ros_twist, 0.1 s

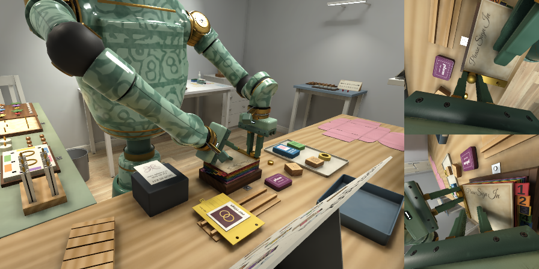R 391 134 897, 0 84 -54, -1 -54 -84, 25. L 425 206 892, 0 0 -100, -100 -4 0, 21. Base. Camera 834 -365 1212, -71 60 -36, 64 77 3

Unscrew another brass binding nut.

right_twist: {linear: {x: 0.000, y: 0.000, z: 0.000}, angular: {x: 0.00, y: 0.00, z: 0.00}}
right_gripper: {position: 0.026}
left_twist: {linear: {x: 0.000, y: 0.000, z: 0.000}, angular: {x: -0.02, y: -0.04, z: 2.24}}
left_gripper: {position: 0.000}
cmd_vel: {linear: {x: 0.000, y: 0.000}, angular: {z: 0.00}}
